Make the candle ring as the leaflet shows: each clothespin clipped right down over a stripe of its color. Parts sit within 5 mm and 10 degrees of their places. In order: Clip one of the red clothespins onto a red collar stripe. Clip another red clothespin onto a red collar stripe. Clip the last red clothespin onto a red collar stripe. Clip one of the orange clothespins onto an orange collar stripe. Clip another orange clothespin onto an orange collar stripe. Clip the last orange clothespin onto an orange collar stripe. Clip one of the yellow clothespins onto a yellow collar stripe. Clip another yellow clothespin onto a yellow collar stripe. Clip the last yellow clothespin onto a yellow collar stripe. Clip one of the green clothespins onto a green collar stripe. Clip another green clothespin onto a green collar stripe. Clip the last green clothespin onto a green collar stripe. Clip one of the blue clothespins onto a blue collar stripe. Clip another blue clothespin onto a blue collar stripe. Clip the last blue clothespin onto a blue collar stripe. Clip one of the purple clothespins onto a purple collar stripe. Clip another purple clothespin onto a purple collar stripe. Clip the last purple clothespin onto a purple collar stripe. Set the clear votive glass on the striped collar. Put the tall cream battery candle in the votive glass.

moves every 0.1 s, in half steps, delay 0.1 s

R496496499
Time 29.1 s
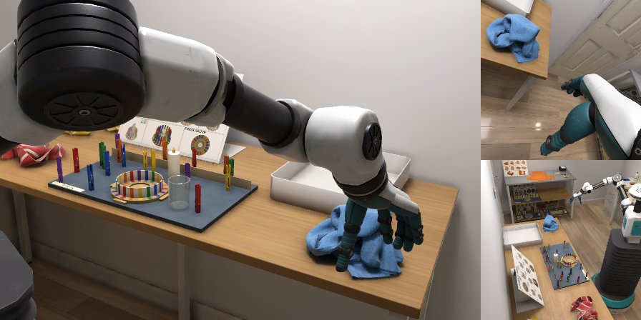C521 R549596407500600500578500563096t515488623i521606624m504606625r487607622l472604602e466519351

Rm500498500
Ri498500500m500481499r500489501l500498501
Ri496500500m500456485r500458494l502476507
Ri495500500m502445462r502437467l506446496
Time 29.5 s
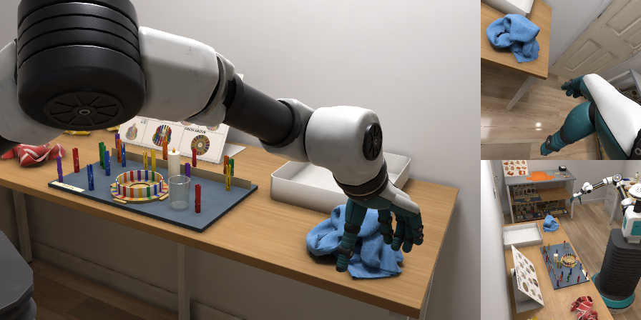C521 R549596407500600500577500563096t515488623i520606624m504593625r487599622l472602603e466518351

Rm502460457r503450448l507440468
Ri498500500m502483470l505463455
Rl501489465
Rm500499494l500500486
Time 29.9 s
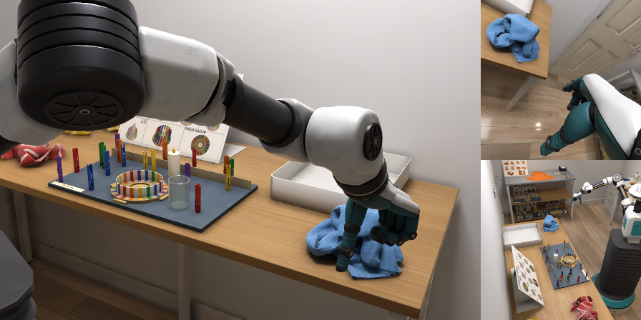C521 R549596407500600500578500563072t515488623i516605624m506544580r490539572l479538570e466518351

Rt500501500i500499500m500500495r500501495l500501494
R496494501t500512501i500489501
R496488501t500515501i500487501
R494486501t500515501i500485501
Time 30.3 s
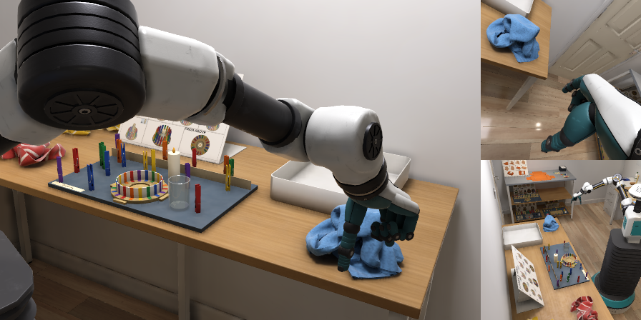C521 R549595407500600500577500563061t515495624i515598625m506543574r490540567l479539560e466518351

Rt500513500i500486500
Rt500514500i500487500
Rt500513500i500488500
Rt500511500i500488500
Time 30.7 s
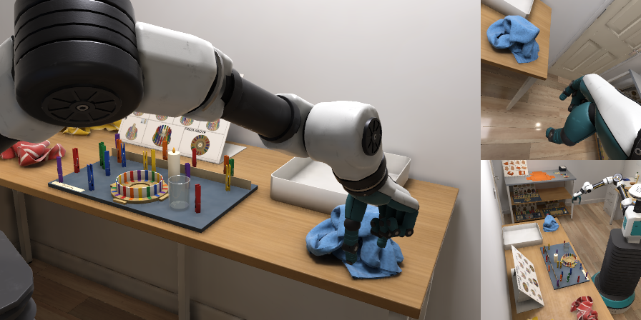C521 R549594407500600500577500563034t515513624i515580625m506543574r490540566l479539560e466518351

Rt500509500i500488500
Rt500508500i500490500
R494494501t500509500i500495500
R494492501t500503500i500497500
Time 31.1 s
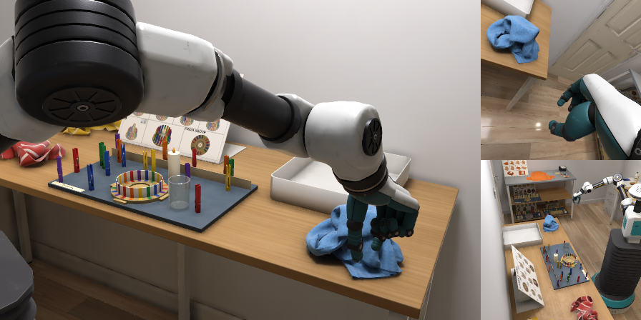C521 R549594407500600500577500563016t515524625i516566625m506543574r490540566l479539560e466518351

Rt500504500
R494496499t500503499i500494499r500500499l500500499
Rt500501500i499499500r500500499l501500500
Rt500501500r499500500
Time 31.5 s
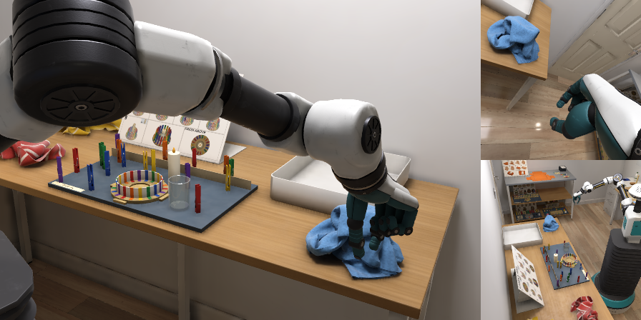C521 R549594407500600500578500563009t515529624i516563625m506543574r490540566l478539559e466518351

Rr500500501
R496490501i500501500
R496480501500500498500e498488498
R494464499e498470500
R494450499e497452504
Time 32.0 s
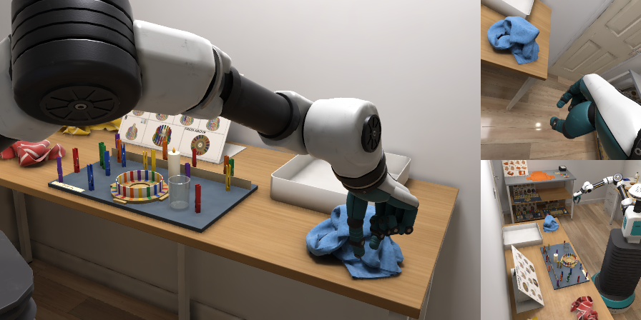C521 R549593407500600500577500563009t515530624i515564625m506543574r490540567l479539560e465517351

R494440499e496442512
R496440501e496442514
R496446501e498446512
R496452499e501450508
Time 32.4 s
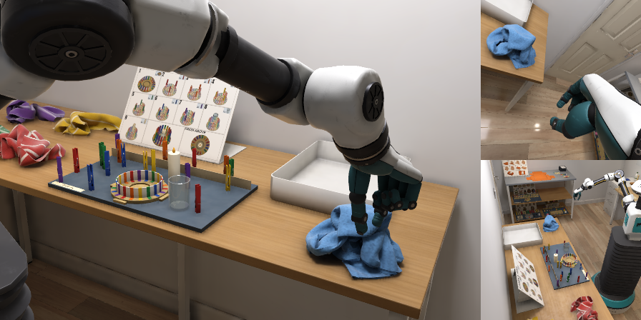C521 R548582407500600500577499563009t515530624i515564625m506543574r490540567l479539560e464506352

R498448500e501448508
R498448500e501448508
R496450501e501450508
R496452501e501452506
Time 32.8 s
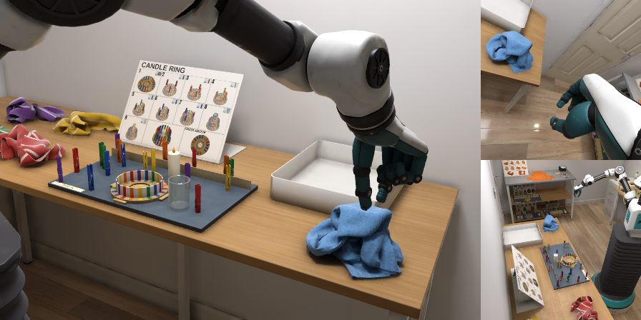C521 R549573407500600500577499563009t515530624i515564625m506543574r490540567l479539560e464496354

R496452501e501454506
R496456501e501456504
R496456501e504456503
R496454499e504454503
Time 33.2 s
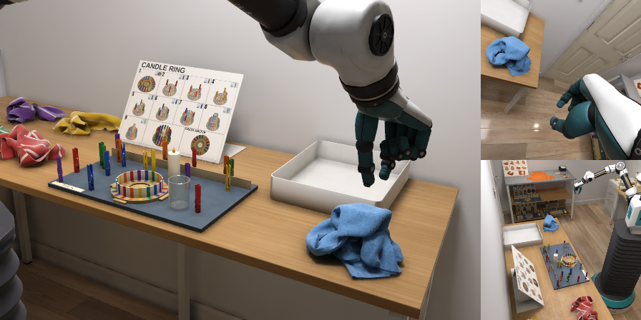C521 R548564407500600500577500563009t515530624i515564625m506543574r490540567l479539560e463486356

R496452499e504452503
R496458501e506456501
R496468501e506468501
hold
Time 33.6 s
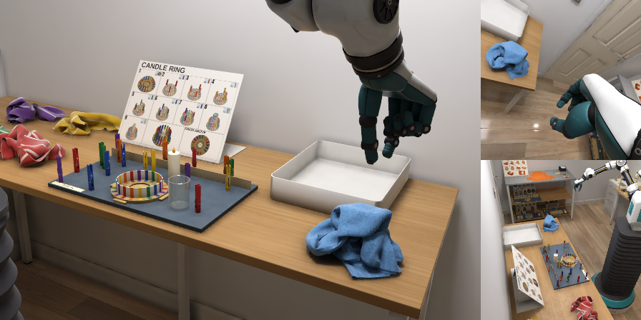C521 R549556407500600500577500563009t515530624i515564625m506543574r490540567l479539560e464477357

hold
hold
hold
hold
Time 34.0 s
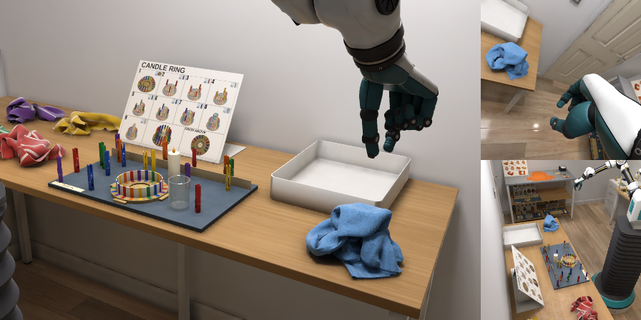C521 R549555407500600500577500563009t515530624i515564625m506543574r490540567l479539560e464475357

hold
B500501502
B502505510
B504512522
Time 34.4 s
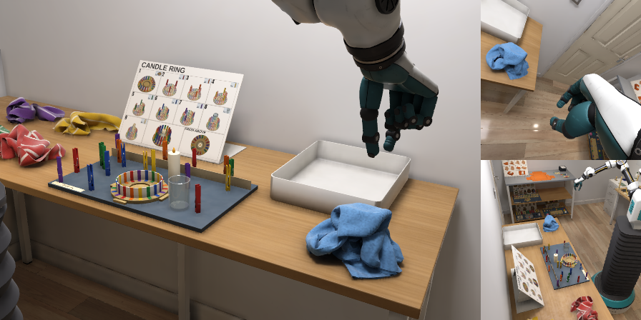C521 R549555407500600500577500563009t515530624i515564625m506543574r490540567l479539560e464475357

B506519534
R495494509498500500500 B507526546
B508532557
R493496505 B509537566
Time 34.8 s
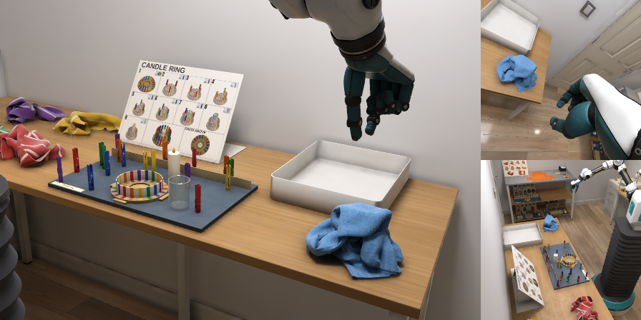C521 R546554429500600501571500570009t515530624i515564625m506543574r490540567l479539560e466474372

B510541572
B511544578
B511546581
B511546582
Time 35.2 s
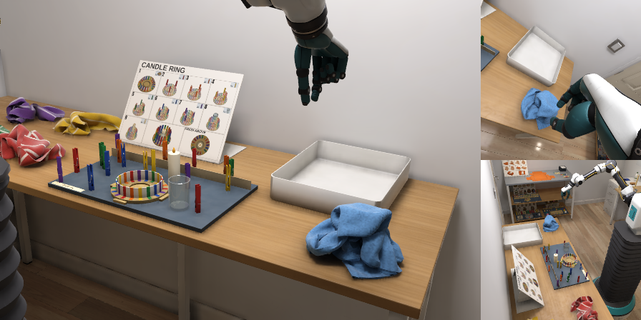C521 R531554480500600500556500583009t515530624i515564625m506543574r490540567l479539560e465474407

B511545580
B511544578
B510541573
B509537566
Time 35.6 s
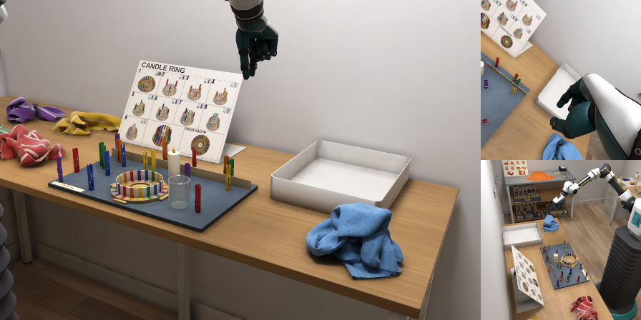C521 R504554531500600500536500593009t515530624i515564625m506543574r490540567l479539560e455475445

B508531556
B507525545
B505518534
B503512522
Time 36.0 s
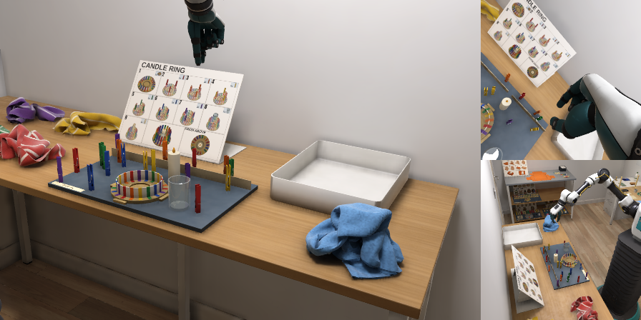C521 R476554564500600500519500598009t515530624i515564625m506543574r490540567l479539560e443475471

B502506510
hold
hold
hold
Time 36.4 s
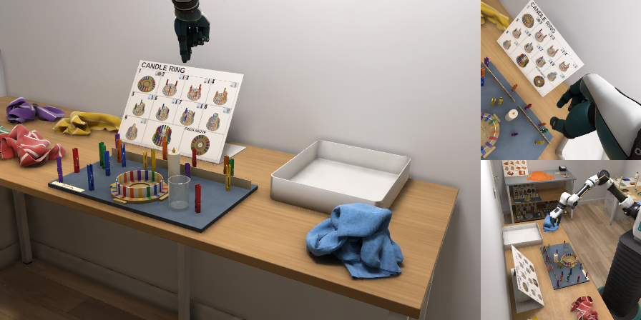C521 R469554571500600500515500599009t515530624i515564625m506543574r490540567l479539560e440475477

hold
hold
R494496497
R501494496
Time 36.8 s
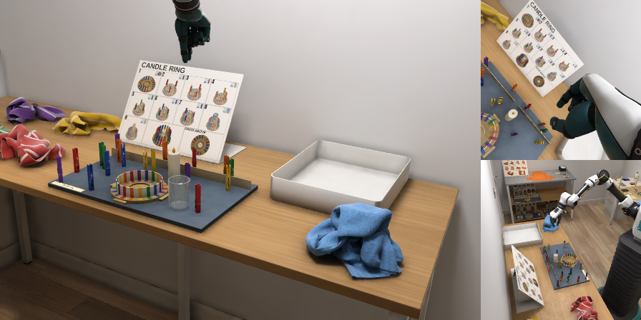C521 R469554571500600500516500599009t515530624i515564625m506543574r490540567l479539560e439475477

R507494493502500500500
R514492490
R520490487504502499500
R528486486506502497500
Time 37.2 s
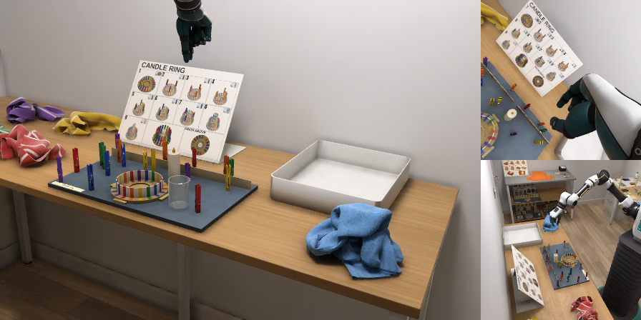C521 R470554570500600501515499599009t515530624i515564625m506543574r490540567l479539560e440475476

R533486482506502497500
R540486477506502497500
R546488474506502499500
R551490471508502499500
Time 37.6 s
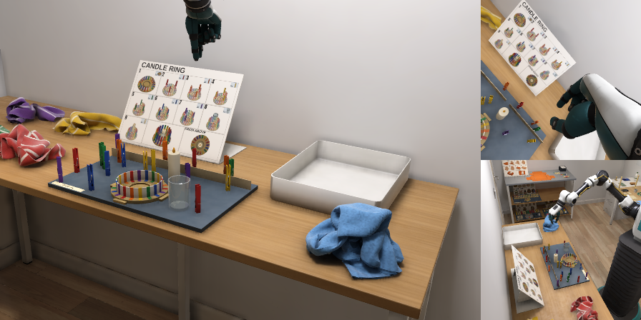C521 R477552568501600505517495598009t515530624i515564625m506543574r490540567l479539560e445479470

R555494469510504497500
R555498465510504497500
R558504464510504497500
R560510462508504497500
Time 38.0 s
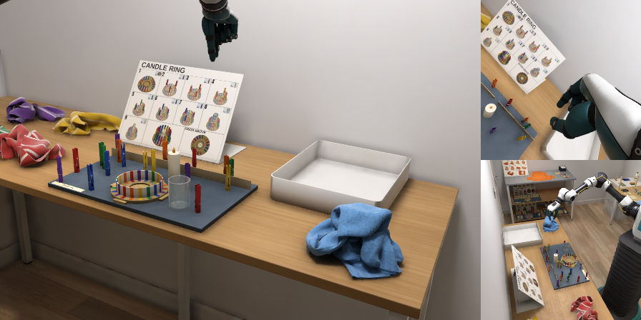C521 R488551563502599511519489598009t515530624i515564625m506543574r490540567l479539560e451488462

R558520462508506497500
R556530461508506499500
R552538463508506499500
R545546468506506501500
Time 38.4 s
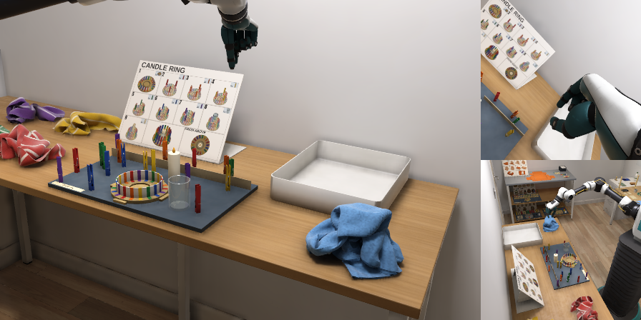C521 R500555556504599517522483596009t515530624i515564625m506543574r490540567l479539560e457502453

R538556473506506501500e515604478
R531566478506506501500
R520574487506506503500
R511578493504504503500
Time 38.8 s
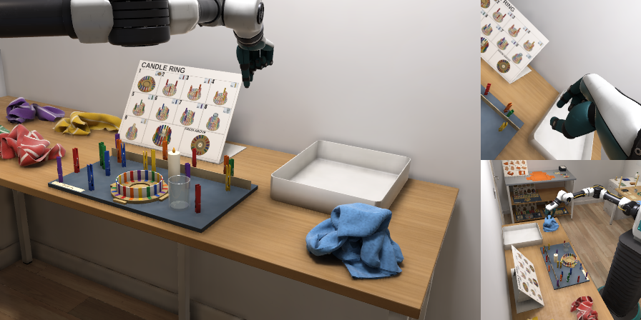C521 R509566551503598521525479594009t515530624i515564625m506543574r490540567l479539560e459520449

R500582502501502504500
R492584513500500502500
R489578519497498495500
R486572528491494489500
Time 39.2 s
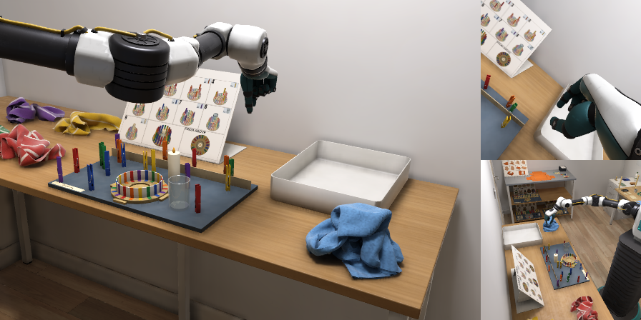C521 R511582551501597523528478594009t515530624i515564625m506543574r490540567l479539560e458541451

R481564536488490486500
R472558544488488486500
R462552551488488488500
R453546558486486488500
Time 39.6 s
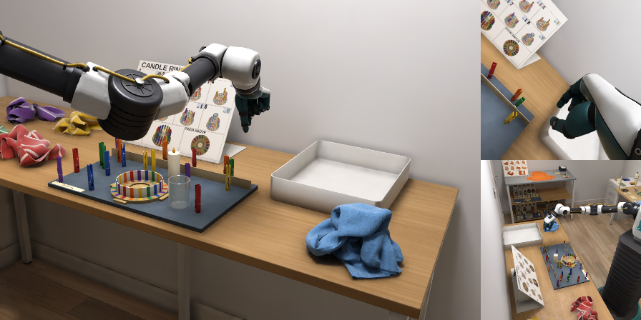C521 R508595558507598517521482596009t515530624i515564625m506543574r490540567l479539560e452559463

R445536563486484488500
R438526566486484488500
R434516565487484490500
R432508565487484490500
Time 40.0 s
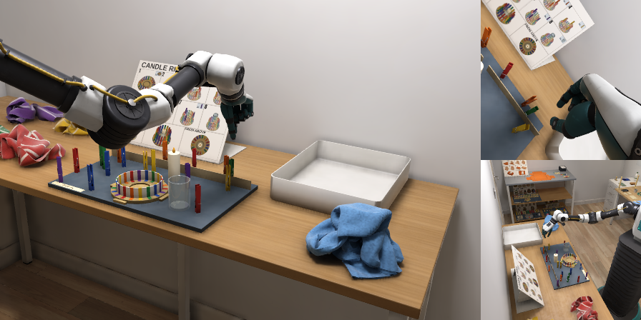C521 R499603569513599509510490599009t515530624i515564625m506543574r490540567l479539560e442569479

R433500563487482490500
R433494559487484490500
R438488554489484490500
R441486548491486491500
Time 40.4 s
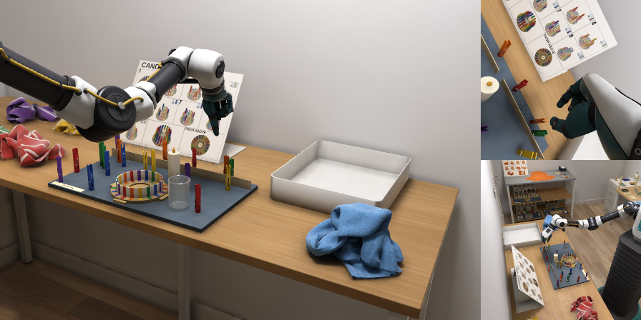C521 R487605582519598502499498600009t515530624i515564625m506543574r490540567l479539560e433571494

R445482543493486493500
R451482535493488493500
R457480530495490493500
R465484521495492495500
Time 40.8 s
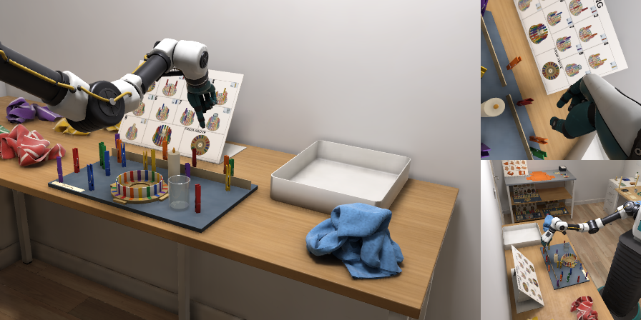C521 R477602590524597499489504599009t515530624i515564625m506543574r490540567l479539560e425570504

R476488515496494497500
R485490508498496498500
hold
R496494499
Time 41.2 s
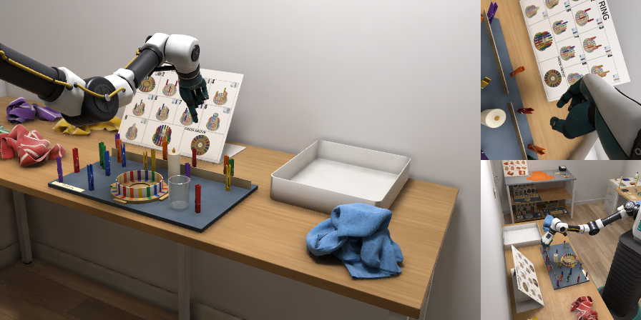C521 R472601594526596497485507599009t515530624i515564625m506543574r490540567l479539560e422569508

hold
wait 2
R496500497
R496508497500502500500
R496526497
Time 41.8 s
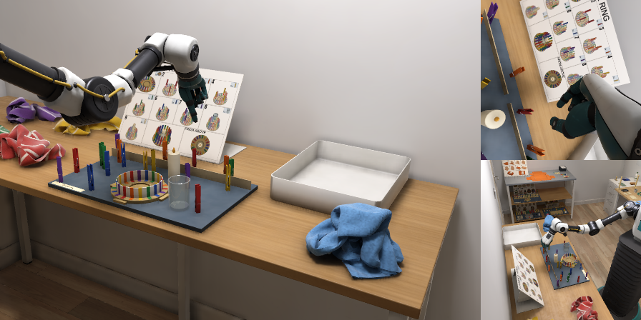C521 R472601594527596497485507599009t515530624i515564625m506543574r490540567l479539560e422569508

R496544499
R496562499500502500500
R496570499
R496560497500502500500
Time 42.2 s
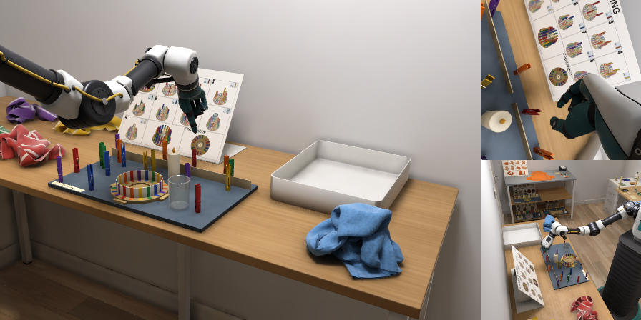C521 R472610594526596496487507599009t515530624i515564625m506543574r490540567l479539560e420571508

R496540497
R496516497
R496504497
hold
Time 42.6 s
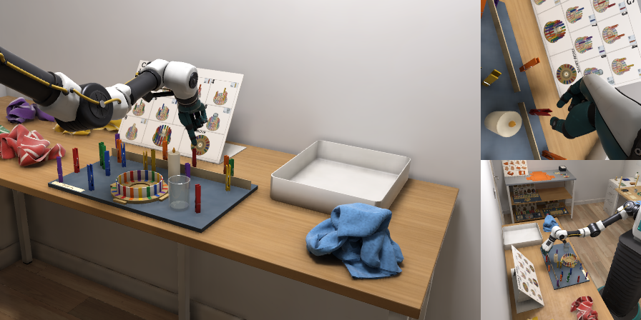C521 R471618594526596496487507599009t515530624i515564625m506543574r490540567l479539560e419572507

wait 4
R498494500
hold
hold
hold
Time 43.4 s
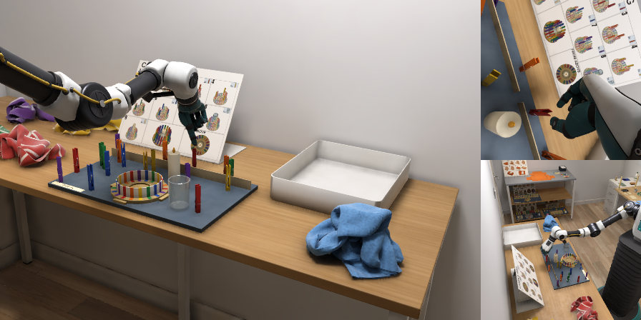C521 R472618595526596496487507599009t515530624i515564625m506543574r490540567l479539560e419572508

R496504497
R496514497500498498500
R499526496500496498500
R499528496t499505500i500495500
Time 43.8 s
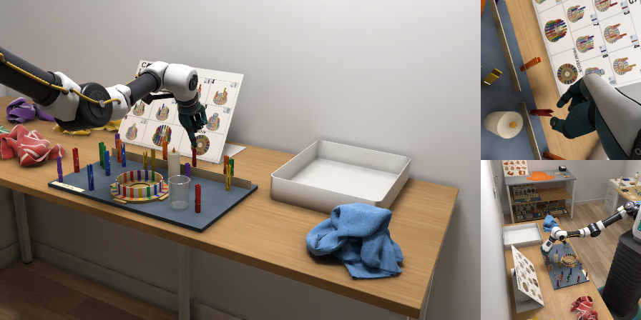C521 R472620595527596497487507599009t515530624i515564625m506543574r490540567l479539560e418572508

R498522498500498500500
R496514499t500505500i501495500
Rt501505500i501495500
Rt500505500i500495500
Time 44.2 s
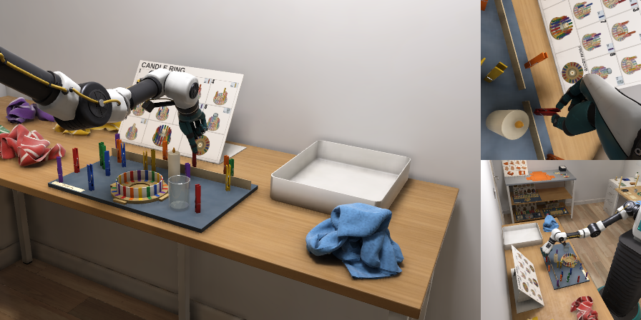C521 R472625595527596497485507599002t515535625i516559626m506543574r490540567l479539560e418572508

Rt500502499i500497499r500500499
Rt501508497i501492497m500500498r500500498l500500498
Rt502514494i503487494m500500497r500500497l500500497
R499490496t502515494i503486494m500500497r500500497
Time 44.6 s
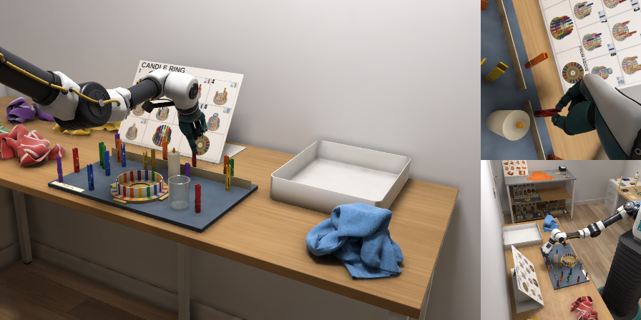C521 R472625595527596497485507599000t515536624i516557625m506544573r490540565l479539559e418572508

R499482496t501515495i502486495m500500497r500500497l501500497
R497458495502498500500t501513496m500500497r500500497
R497424494502496500500t502512496m500500497r500500497l501501498
R492400483502486500500m500500497r500500497l500500498
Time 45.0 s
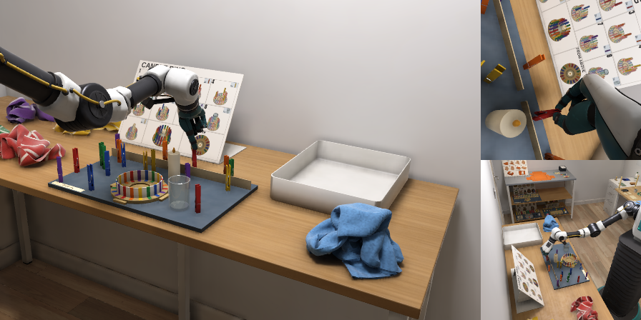C521 R472621595527596498485507599000t514539623i516555625m506544569r490540561l479539555e418572508

R485392466502468502500
R474410444504448503500m500500497r500501497l500500498
R468424427506430503500
R461444416505418505500m500500497l500501498
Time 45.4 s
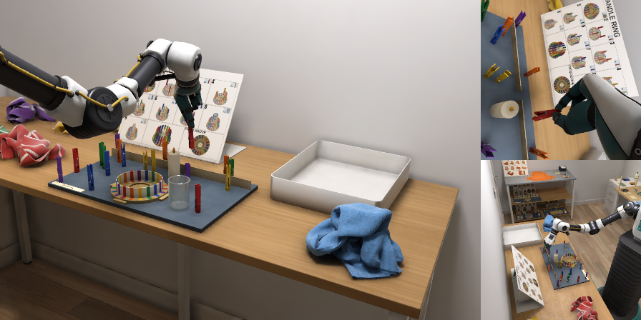C521 R469603588526596506462505592000t514539623i516555625m506544566r491540558l479540553e425573501

R460460414505416507500r499501499
R460474414505414507500
R461484416505414509500m500501498r499501499l500501499
R463496418503414508500
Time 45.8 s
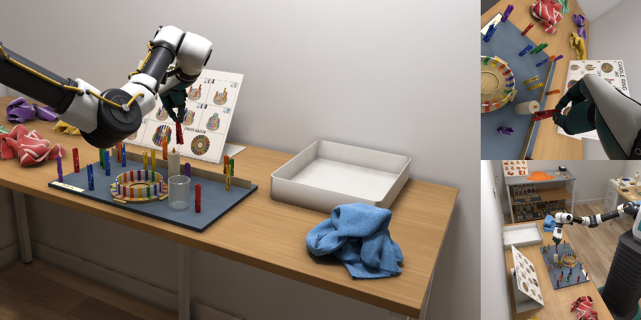C521 R461596573516596521419500559000t514539623i516555625m506544564r490541557l479540551e438571485

R465510420503418510500
R469522433501430508500t503512496r500502499l500501500
R478532453501450508500
R486528474499472504500
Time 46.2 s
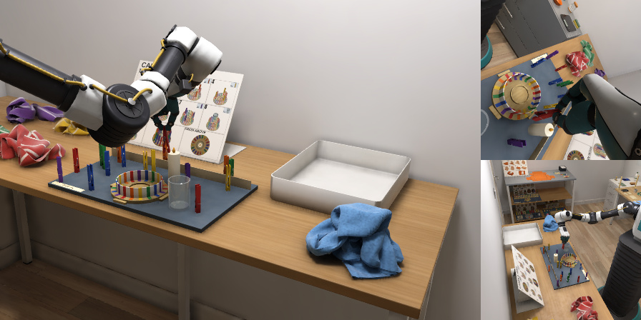C521 R455599559500596527401496514000t515539624i516555625m506545562r490543556l478542551e443568478

R491518489
hold
hold
hold
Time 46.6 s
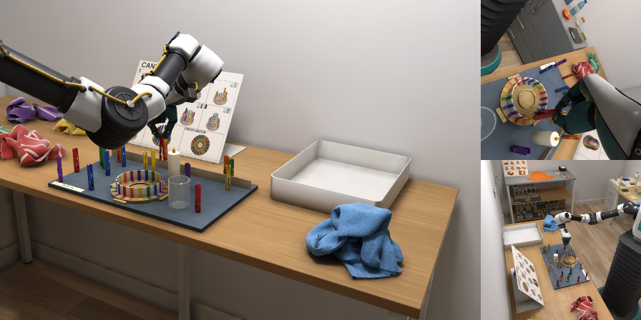C521 R454602557496596527400494506000t515538624i516555625m506545562r490543556l478542551e443569478

R500518498498496502500
R500540500495494503500
R498556502495494503500
R496554501495496503500
R496542499498496502500
